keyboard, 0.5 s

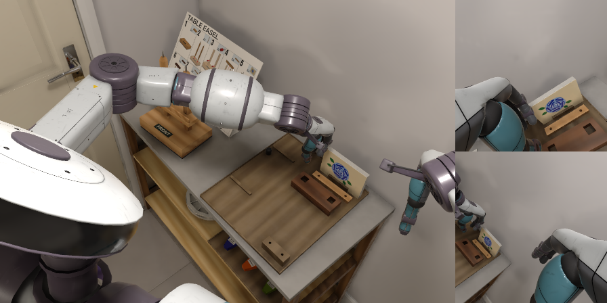R 381 708 474, 0 100 0, 52 0 86, 119, tips 21 -14 152, 30 130 154, 6 130 155. L 255 955 806, -2 100 -1, -74 -3 -68, 26, tips 21 -35 153, 30 -81 155, 6 -81 154. Base. Camera 1129, 0 76 65, 100 0 0

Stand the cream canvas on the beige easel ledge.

L> d98 f6 w10
